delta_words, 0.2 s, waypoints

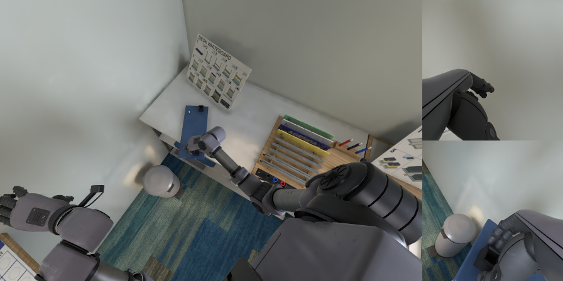R -83 827 293, 1 100 1, -100 1 6, 46, tips 15 17 124, 23 78 126, 5 78 125, -11 40 66, -27 37 59. L -475 472 34, -66 71 26, 72 69 -9, 96, tips 15 12 123, 26 -105 124, 5 -106 125, -16 -106 122, -40 -102 103. Base. Camera 869, 0 92 40, 100 0 0

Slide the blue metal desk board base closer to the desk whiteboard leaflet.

R down 8 tipaway 0 close 1t500500500i500500500m500500500r500500500l500500500 L right 0
